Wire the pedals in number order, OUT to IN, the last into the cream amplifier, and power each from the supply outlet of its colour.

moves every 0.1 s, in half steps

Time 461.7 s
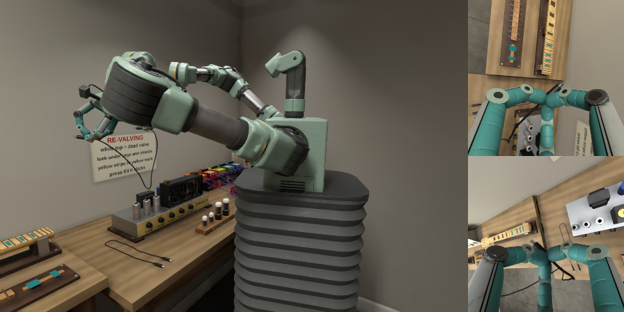C510 R418513477442581494581558509002t500494627i510504631m490504631e495462537 L401515418439579492422438489001t500508629i509497633m492498634e461490361

R504496502 L484474489
hold
hold
hold
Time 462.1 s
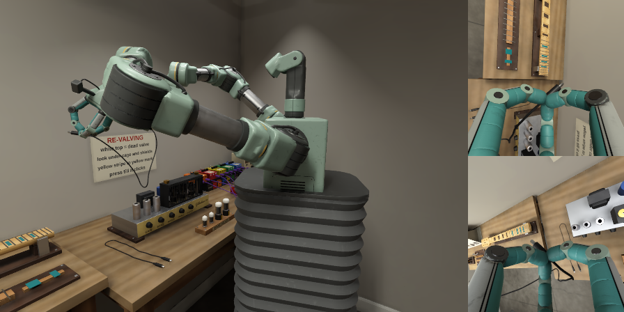C510 R418513477442581494581558509002t500494627i510504631m490504631e495462537 L399513417438578493422438492001t500508629i509497633m492498634e461491360

hold
hold
hold
R505498504 L505496504
R505498506 L506496505
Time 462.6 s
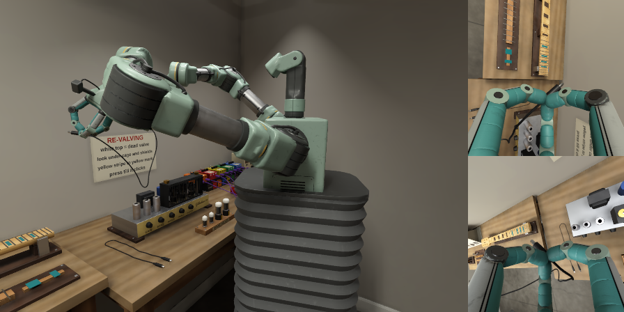C510 R418513477442581494581558509002t500494627i510504631m490504631e495462537 L400513417438578493422437491001t500508629i509497633m492498634e461491360

hold
L505496506
hold
hold
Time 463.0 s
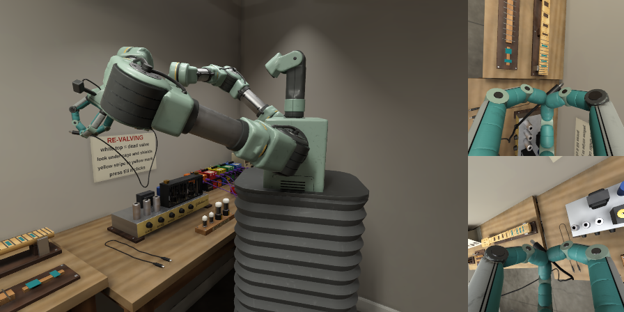C510 R418513478442581494581558509002t500494627i510504631m490504631e496462538 L400513417438578493422437492001t500508629i509497633m492498634e461491360

hold
hold
B500495494
B500486482
B499476469
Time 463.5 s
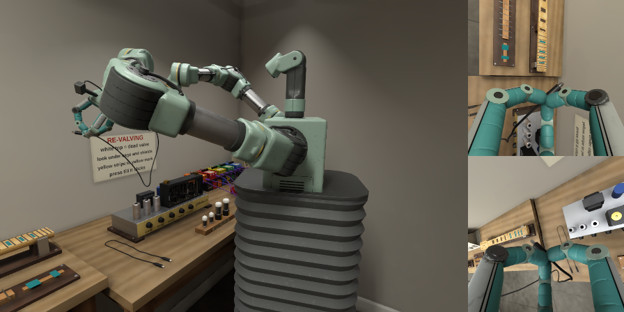C510 R420513484442581496581558507002t500494627i510504631m490504631e498462541 L399514424438578496422438494001t500508629i509497633m492498634e459491365

R507496520 L508494517498500501500 B499466457
B499458446
L508494511 B498451437
B497445431
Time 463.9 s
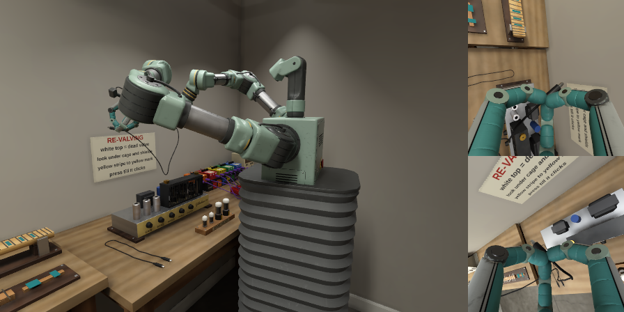C510 R432513527442581505581558493002t500494627i510504631m490504631e517462567 L402513471438578506422437507001t500508629i509497633m492498634e452490397

B496441426
B496440422
B496440421
B496440423
